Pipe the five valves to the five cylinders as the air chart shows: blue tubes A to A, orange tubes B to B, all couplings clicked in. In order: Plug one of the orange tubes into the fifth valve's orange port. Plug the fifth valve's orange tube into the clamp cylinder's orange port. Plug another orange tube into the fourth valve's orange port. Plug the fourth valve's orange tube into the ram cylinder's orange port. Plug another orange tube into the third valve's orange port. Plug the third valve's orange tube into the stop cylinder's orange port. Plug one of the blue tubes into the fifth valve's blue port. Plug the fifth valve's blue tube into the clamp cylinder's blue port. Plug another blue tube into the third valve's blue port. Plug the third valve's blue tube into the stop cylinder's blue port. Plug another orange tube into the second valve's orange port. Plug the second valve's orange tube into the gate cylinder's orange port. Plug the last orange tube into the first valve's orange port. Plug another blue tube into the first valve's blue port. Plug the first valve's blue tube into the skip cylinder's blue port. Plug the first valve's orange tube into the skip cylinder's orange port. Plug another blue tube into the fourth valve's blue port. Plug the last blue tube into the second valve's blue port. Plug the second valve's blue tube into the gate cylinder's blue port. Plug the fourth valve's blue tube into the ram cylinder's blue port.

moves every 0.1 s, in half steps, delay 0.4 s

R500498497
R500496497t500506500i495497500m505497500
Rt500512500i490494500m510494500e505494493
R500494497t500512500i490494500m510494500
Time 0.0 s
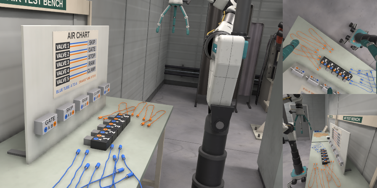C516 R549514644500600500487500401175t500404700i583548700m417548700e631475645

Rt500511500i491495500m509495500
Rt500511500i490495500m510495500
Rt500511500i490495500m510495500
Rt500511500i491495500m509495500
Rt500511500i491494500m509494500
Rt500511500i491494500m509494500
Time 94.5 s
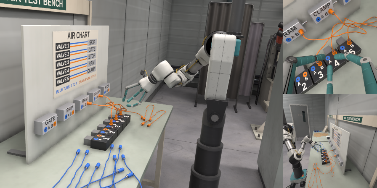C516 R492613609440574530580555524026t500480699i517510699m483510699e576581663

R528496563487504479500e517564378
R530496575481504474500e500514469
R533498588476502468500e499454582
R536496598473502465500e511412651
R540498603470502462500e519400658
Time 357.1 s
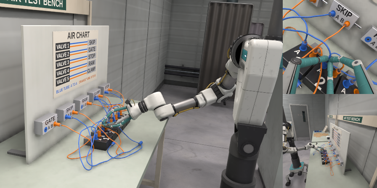C516 R466633568413550498498501600001t500489699i502501700m494505699e615584594

hold
hold
Rt500504498i495497496m503498498
Rt500497500i507503499m496502500
Rt500492500i514508499m491505500
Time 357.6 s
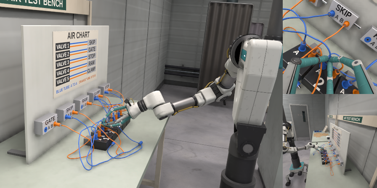C516 R465632569414551498498501600001t500489699i502501700m493504699e614583595

Rt500491500i515508500m491505501
Rt500492501i512507501
Rt500495501i507505501
Ri501501500
Rt500498500
Rt500499500i498499500
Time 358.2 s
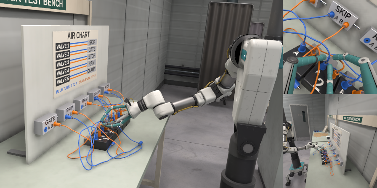C516 R465631569414550498498501600023t500482699i515508699m485509699e614583595

R503496497
R510488497
R517480496t500501500
R526476496
R529474497503498500500
R530472498507492496500
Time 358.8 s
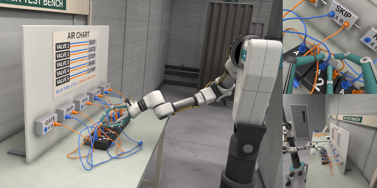C516 R465632569414550498498501600027t500479700i517510700m484510699e614583595

R530474495512486492500t500501500
R530474495520478486500
R530476495526472481500
R530474495532466478500
R533476496533464477500
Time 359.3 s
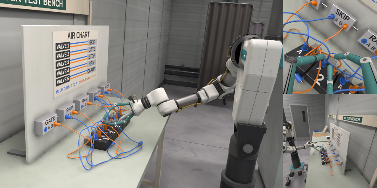C516 R470627569414551498496499600027t500480700i517510700m484510699e617579597

R534478497533464477500
R535478494532464476500
R535480494532464476500
R533482490532464476500
R533484490532464476500
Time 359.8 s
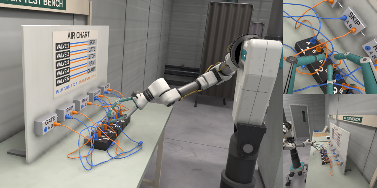C516 R476624568422562492476482595026t500481700i517510700m484510699e615563607

R533484490532464476500
R534486487532464476500
R534486487532464476500
R534488487533464477500
R534490487533464477500
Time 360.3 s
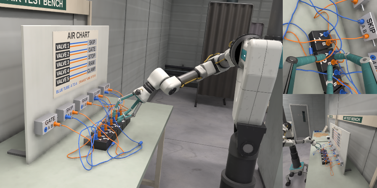C516 R483622567435575490451469581026t500481700i517510700m484510699e612550612

R535492486533464477500
R532494486532464476500
R532496486532464476500
R532498486535464476500
R534502484535464476500
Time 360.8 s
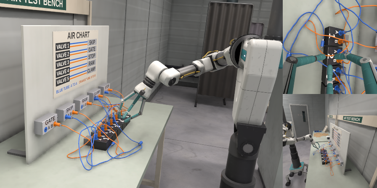C516 R490620565450586493428462558026t500481700i517510700m484510699e607547612

R534504484533464477500
R533508483533464477500
R530512485533464477500
R527518485533464477500
R522522486533466477500
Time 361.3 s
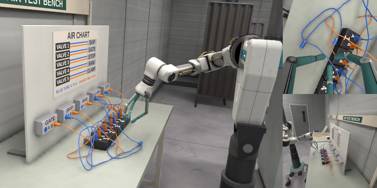C516 R498621563464593503411465530026t500481700i517510700m484510699e600549611

R517526489530470480500
R512528490524476482500e461516486
R508522494517484489500
hold
hold
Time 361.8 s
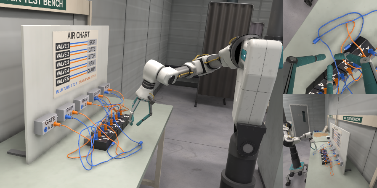C516 R504625562476596517403476501026t500481700i517510700m484510699e592553609

hold
hold
R500520497500494500500t500502500i498499500m501499500
R500540497500488500500t500506498i492496497m507496497
R502560499500482500500t500502500i498499500m501499500
R502566499500480500500
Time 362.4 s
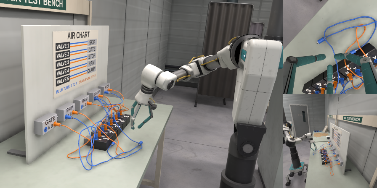C516 R505628562480595523402482490026t500481700i517510700m484510699e586556606

R502568499501480502500
R502566499501480502500
R502556499
R502544499
R500526497500496500500
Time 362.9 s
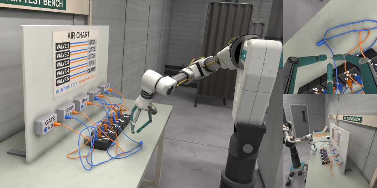C516 R505636562479595522403483482020t500483699i514508699m486508699e588558606

hold
hold
hold
R503498497
hold
